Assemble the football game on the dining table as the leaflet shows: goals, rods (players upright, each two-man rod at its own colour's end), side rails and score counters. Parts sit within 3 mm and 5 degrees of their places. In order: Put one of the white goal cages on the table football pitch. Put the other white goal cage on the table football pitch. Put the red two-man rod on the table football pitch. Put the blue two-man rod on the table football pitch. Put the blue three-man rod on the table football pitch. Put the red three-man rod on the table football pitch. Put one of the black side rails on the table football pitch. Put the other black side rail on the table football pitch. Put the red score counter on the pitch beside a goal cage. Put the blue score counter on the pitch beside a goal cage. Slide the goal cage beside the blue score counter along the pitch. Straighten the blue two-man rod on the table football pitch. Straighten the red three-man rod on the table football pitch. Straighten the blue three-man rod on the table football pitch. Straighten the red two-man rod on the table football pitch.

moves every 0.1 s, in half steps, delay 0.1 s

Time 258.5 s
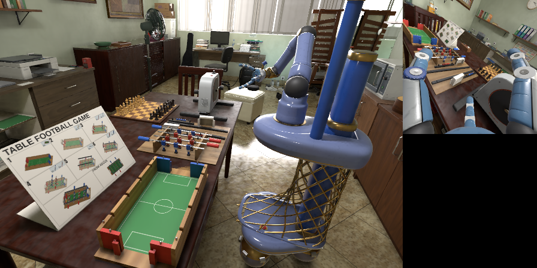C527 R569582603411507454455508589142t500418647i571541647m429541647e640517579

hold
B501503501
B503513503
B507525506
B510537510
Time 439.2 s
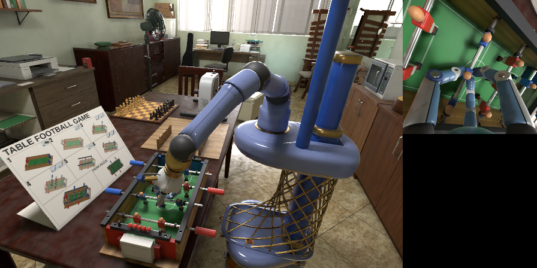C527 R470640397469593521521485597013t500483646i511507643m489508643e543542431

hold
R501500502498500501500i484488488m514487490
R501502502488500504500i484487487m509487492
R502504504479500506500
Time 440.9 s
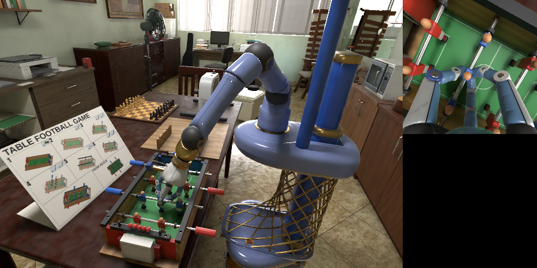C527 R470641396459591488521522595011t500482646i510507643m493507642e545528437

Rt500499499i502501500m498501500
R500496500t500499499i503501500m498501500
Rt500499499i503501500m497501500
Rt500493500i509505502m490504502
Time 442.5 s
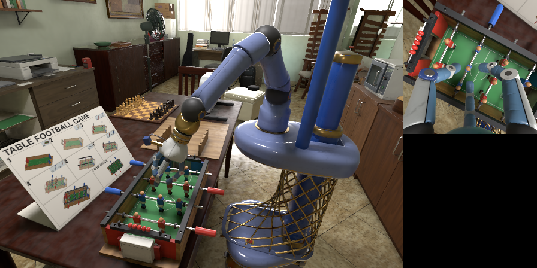C527 R470618397459591488521522595040t500472647i524514647m476514647e551516444

hold
hold
B500501500
B500506500
B499516500
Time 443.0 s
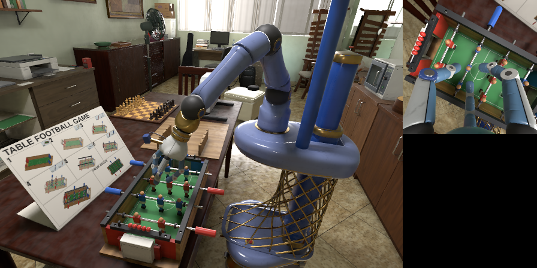C527 R470617396459591488521522595040t500472647i524514647m476514647e551516444

R499500498 B498525500
B498531500
B498534500
B499534500
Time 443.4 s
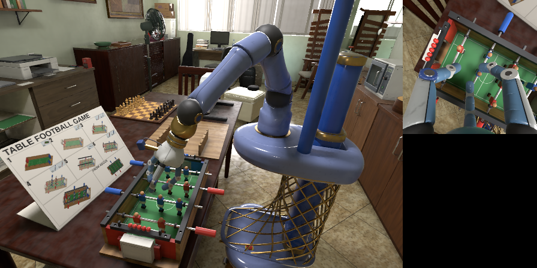C527 R467617384459591488521522595040t500472647i524514647m476514647e549516432

B499529500
B499521500
B499511500
hold
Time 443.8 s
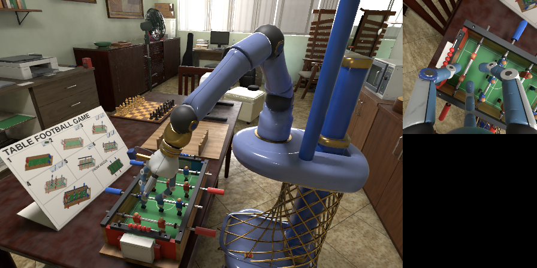C527 R465617375459591488521522595040t500472647i524514647m476514647e547516424

hold
hold
hold
R500500500502488499500t500501500i499500500m501499500
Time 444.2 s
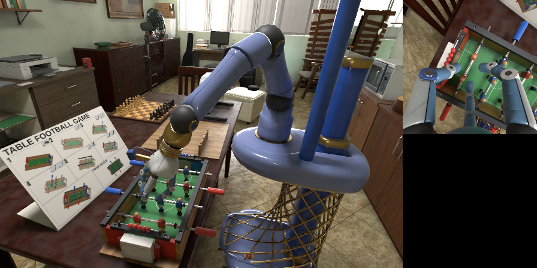C527 R465617375459591488521522595040t500472647i524514647m476514647e547516423

R502500499504472498500
R502500499504456495500
R504500498506444495500
R504500498506438495500
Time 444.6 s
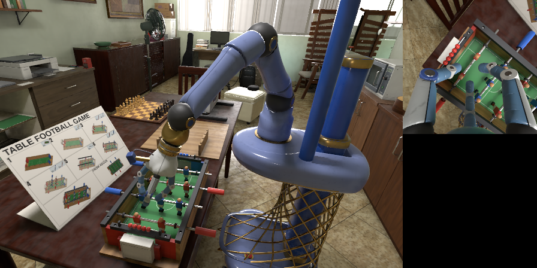C527 R466617374465592482499519598038t500473647i523514647m477513647e543515427

R505500497506436495500
R504500498506436495500
R503502496505436493500
R503502496505436493500
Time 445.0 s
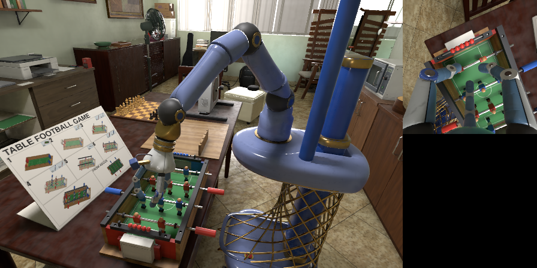C527 R467617373481594473450514586038t500473647i523514647m477513647e531516438

R503502496507434492500
R503502496508436494500
R502502495507436496500
R504502494505436497500
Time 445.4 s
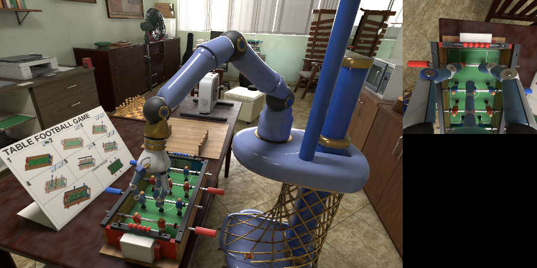C527 R468618372495596473420513559038t500473647i523514647m477513647e524521442

R504502495507436496500
R504502495508436498500
R506502495507436501500
R505502493506436504500
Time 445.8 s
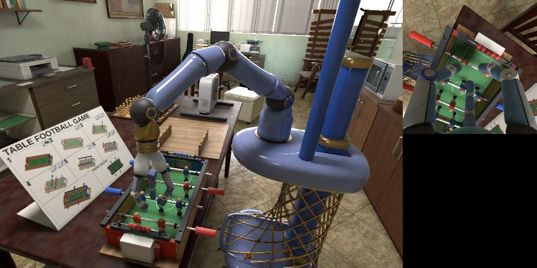C527 R470618371508597479402512516038t500473647i523514647m477513647e518529441

R505502493506436504500
R505502493506438504500
R506502495507438505500
R506502495506436508500
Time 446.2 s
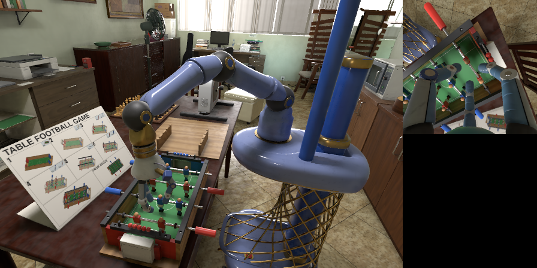C527 R471619370513599490407509465038t500473647i523514647m477513647e516537436

R506502495506436508500
R506502495506436508500
R506502495506438508500
R508500494506438508500
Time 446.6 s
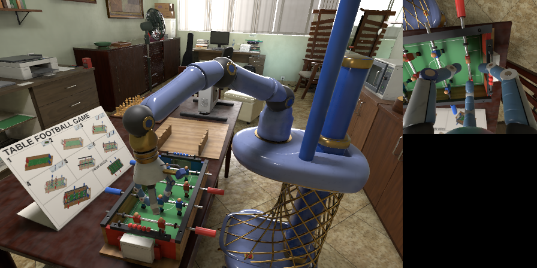C527 R472619369510600500432506427038t500473647i523514647m477513647e517540431

R508502494505436506500e503508489
R506510495505438506500e501508493
R504520495505446506500
R505532497505462504500
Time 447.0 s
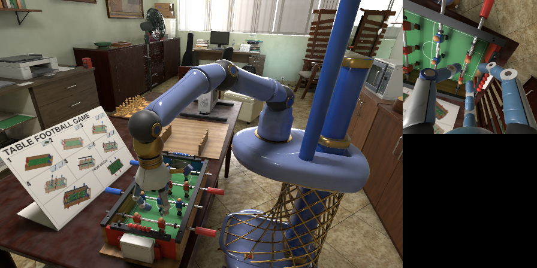C527 R473622368504600507470507405038t500473647i523514647m477513647e518542429

R504540498502480504500
R502534499
R500520500500498500500
R500508500
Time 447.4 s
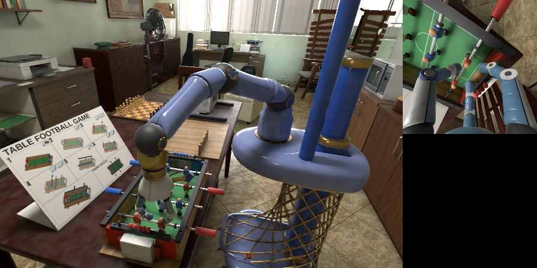C527 R474628368502600508479508403038t500473647i523514647m477513647e517543428

R500504500
hold
hold
hold
R498518501
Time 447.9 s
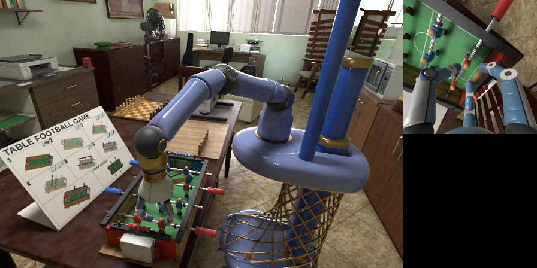C527 R474629368502600508479508403038t500473647i523514647m477513647e517544428

R497538504
R499546503498502501500
R499542503
R499530503
